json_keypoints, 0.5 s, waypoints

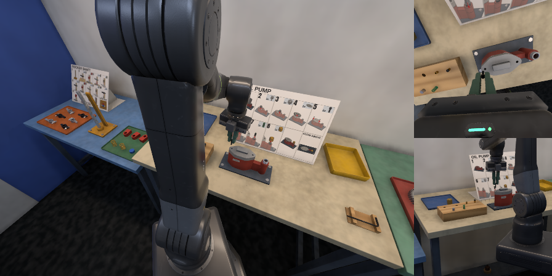R 341 -242 1013, 0 1 -100, -73 -68 -1, 9. Camera -90 -22 1477, 70 -18 -69, -25 -97 0
{"arm": {"points": [340.7, -242.8, 1132.8, 351.8, -232.2, 1012.9, 330.7, -251.8, 1012.7]}}

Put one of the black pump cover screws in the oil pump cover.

{"arm": {"points": [336.6, -247.4, 1121.1, 346.0, -238.0, 1001.1, 327.2, -256.6, 1001.1]}}
